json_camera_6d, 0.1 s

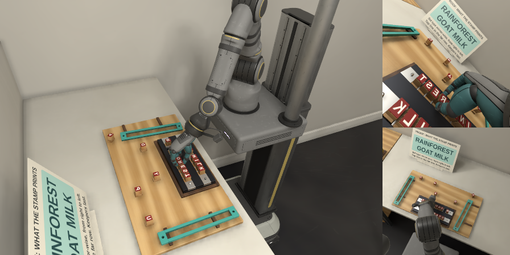R -37 114 966, -3 78 62, -91 23 -33, 7, tips 13 25 104, 13 52 105, 6 38 53. Base. Camera 754, 5 -77 -63
{"arm": {"position": [-0.037, 0.114, 0.966], "rotation": [0.408, 0.580, -0.705, -0.913, 0.235, -0.335], "gripper": 0.007, "thumb": [0.013, 0.025, 0.104], "index": [0.013, 0.052, 0.105], "middle": [0.006, 0.038, 0.053]}, "base": [0.000, 0.000, 0.000]}

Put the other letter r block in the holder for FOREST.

{"arm": {"position": [-0.037, 0.115, 0.966], "rotation": [0.407, 0.591, -0.696, -0.913, 0.228, -0.340], "gripper": 0.008, "thumb": [0.013, 0.023, 0.104], "index": [0.013, 0.053, 0.105], "middle": [0.005, 0.037, 0.053]}, "base": [0.000, 0.000, 0.000]}
